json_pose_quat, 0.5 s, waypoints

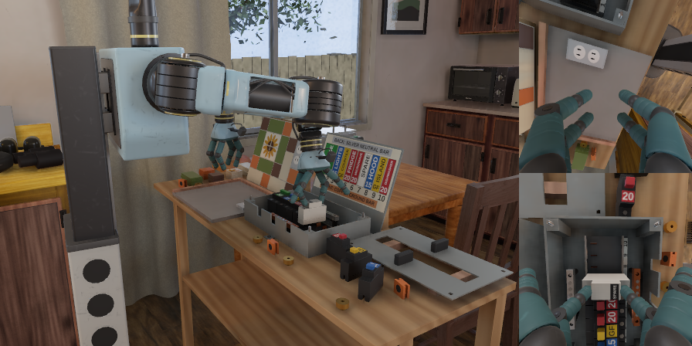R 467 -71 100, -2 -26 -96, -99 -12 5, 112, tips 19 -92 115, 19 92 115, -19 28 132, -19 -27 132. L 325 254 146, 0 0 -100, -93 -37 0, 35, tips 19 25 131, 19 -26 131, -19 -25 131, -19 25 131. Base. Camera -147 -1078 497, 39 88 -26, 91 -41 -2
{"right": {"position": [0.467, -0.071, 0.100], "rotation": [0.106, 0.745, -0.653, 0.080], "gripper": 0.112, "thumb": [0.019, -0.092, 0.115], "index": [0.019, 0.092, 0.115], "middle": [-0.019, 0.028, 0.132], "ring": [-0.019, -0.027, 0.132]}, "left": {"position": [0.325, 0.254, 0.146], "rotation": [0.000, 0.828, -0.561, 0.000], "gripper": 0.035, "thumb": [0.019, 0.025, 0.131], "index": [0.019, -0.026, 0.131], "middle": [-0.019, -0.025, 0.131], "ring": [-0.019, 0.025, 0.131]}, "base": [0.000, 0.000, 0.000]}

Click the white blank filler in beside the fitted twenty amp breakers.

{"right": {"position": [0.473, -0.068, 0.085], "rotation": [0.117, 0.747, -0.651, 0.072], "middle": [-0.019, 0.010, 0.127], "ring": [-0.019, -0.009, 0.127]}, "left": {"position": [0.326, 0.254, 0.146], "thumb": [0.019, 0.026, 0.131], "middle": [-0.019, -0.026, 0.132], "ring": [-0.019, 0.026, 0.131]}}
